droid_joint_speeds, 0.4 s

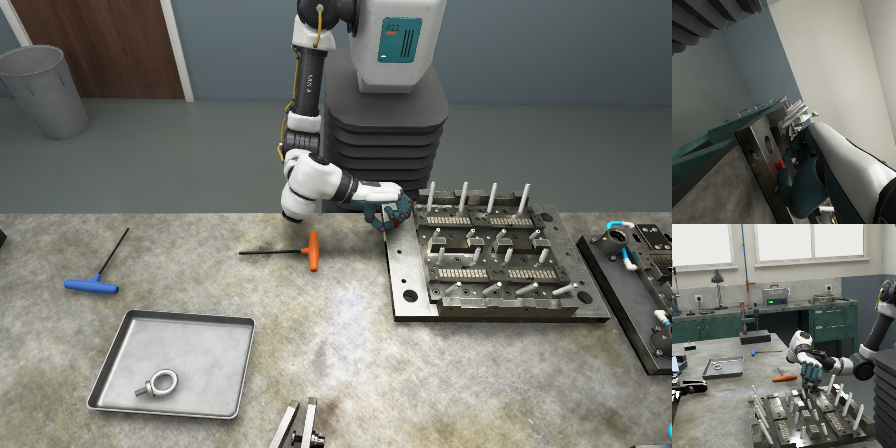R joints 22 8 97 -106 92 83, 454 -19 30, 38 49 -79, -31 87 39, 1, tips 17 34 106, 18 58 108, 7 44 69, -10 41 61, -21 40 55. Torso joints 273. Camera 1022 -208 686, -66 6 -75, 5 100 5

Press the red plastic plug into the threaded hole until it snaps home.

[0.00, -0.01, 0.00, 0.00, 0.00, 0.00, 1.00, 0.000, 0.000, 0.000, 0.000, 0.000, 0.000, 0.000, 0.000, 0.000, 0.000, 0.000, 0.000, 0.000, 0.000, 0.000, 0.000]
